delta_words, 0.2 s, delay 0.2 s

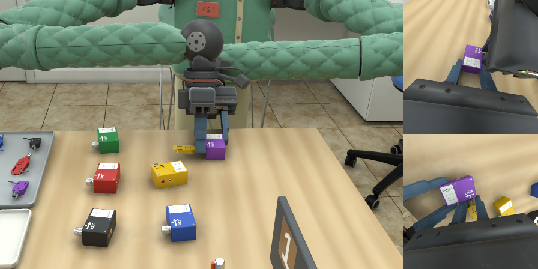R 18 511 920, 3 95 -31, 7 -31 -95, 21. L 46 517 965, 7 50 -86, -100 0 -8, 40. Camera 1337, 2 47 88, 100 -4 0

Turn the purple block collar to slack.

R right 1 down 1 away 1 tipaway 0 close 21 L right 0 tipaway 0 close 10
